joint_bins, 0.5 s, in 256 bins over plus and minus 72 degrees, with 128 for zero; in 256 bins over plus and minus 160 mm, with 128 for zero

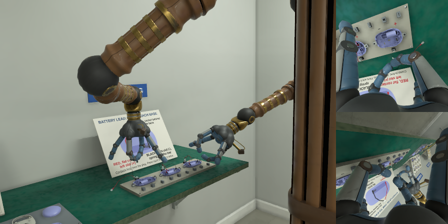R joints 77 55 -144 115 15 -12 17, 444 -19 952, 36 76 -55, 23 49 84, 14, tips 0 -16 162, 142 0 161, 0 17 163, -146 0 157. L joints 53 55 -104 97 54 -83 -10, 610 211 950, -2 0 -100, -48 88 1, 0, tips 0 8 164, 130 0 170, 0 -10 164, -129 0 170. Torso joints 599. Base. Camera -320 846 1302, 74 -66 -13, -67 -74 -4

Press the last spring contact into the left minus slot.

128 128 128 128 128 128 128 18 128 128 128 128 128 128 128 128 128 128 128 128 130 130 112 134 128 136 96 0 128 128 128 128 128 128 128 128 128 128 128 128 128 128 128 128
